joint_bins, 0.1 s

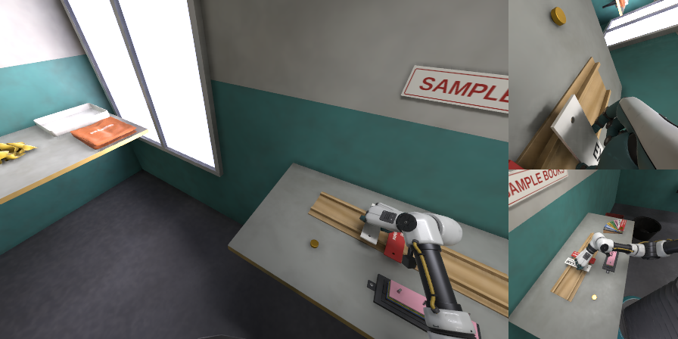R joints 17 28 94 48 -66 -71, 557 -351 51, 46 -24 -85, 48 87 2, 29, tips 15 16 124, 15 75 125, 6 44 67, -10 41 59, -21 40 54. Torso joints 409. Base. Camera 80 7 662, 76 11 -64, 14 -99 0

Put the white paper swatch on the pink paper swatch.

122 131 140 121 128 145 37 128 128 128 128 128 128 128 128 127 128 128 128 128 128 127 128 128 128 128
